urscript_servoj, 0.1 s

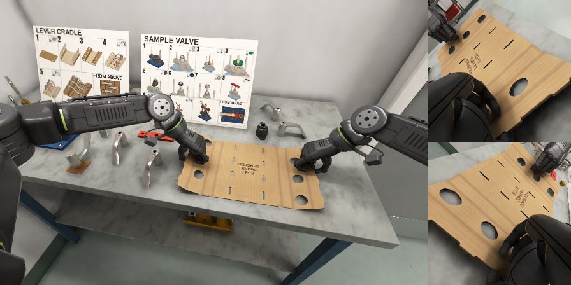R joints 86 47 -94 83 117 -66 -63, 538 -186 892, 0 -9 -100, -3 100 -9, 11, tips 15 22 92, 15 55 91, 5 36 63, -8 34 55, -18 33 50. L joints 92 49 -103 95 116 -56 -52, 504 154 893, 0 8 -100, -3 100 8, 11, tips 15 -22 92, 15 -54 90, 5 -36 63, -8 -34 56, -18 -33 50. Torso joints 674. Base. Camera 134 16 1349, 71 14 -69, 20 -98 0
servoj([1.4982, 0.8169, -1.6388, 1.4452, 2.0344, -1.1543, -1.1049]) # right
rq_move(219) # right
set_thumb([0.015, 0.022, 0.092]) # right
set_index([0.015, 0.055, 0.091]) # right
set_middle([0.005, 0.036, 0.063]) # right
set_ring([-0.008, 0.034, 0.055]) # right
set_little([-0.018, 0.033, 0.050]) # right
servoj([1.6028, 0.8527, -1.7902, 1.6609, 2.0196, -0.9857, -0.9145]) # left
rq_move(221) # left
set_thumb([0.015, -0.022, 0.092]) # left
set_index([0.015, -0.054, 0.090]) # left
set_middle([0.005, -0.036, 0.063]) # left
set_ring([-0.008, -0.034, 0.056]) # left
set_little([-0.018, -0.033, 0.050]) # left
set_torso([0.674])
set_base([0.000, 0.000, 0.0000])

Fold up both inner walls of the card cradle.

servoj([1.5593, 0.7622, -1.7060, 1.4715, 1.9082, -1.1845, -0.9783]) # right
rq_move(223) # right
set_thumb([0.015, 0.025, 0.090]) # right
set_index([0.014, 0.058, 0.093]) # right
set_middle([0.005, 0.037, 0.062]) # right
set_ring([-0.008, 0.034, 0.056]) # right
set_little([-0.017, 0.033, 0.050]) # right
servoj([1.6689, 0.7742, -1.8590, 1.6666, 1.9032, -1.0395, -0.7746]) # left
rq_move(219) # left
set_thumb([0.014, -0.024, 0.090]) # left
set_index([0.014, -0.058, 0.093]) # left
set_ring([-0.008, -0.034, 0.055]) # left
set_base([0.000, 0.000, -0.0001])
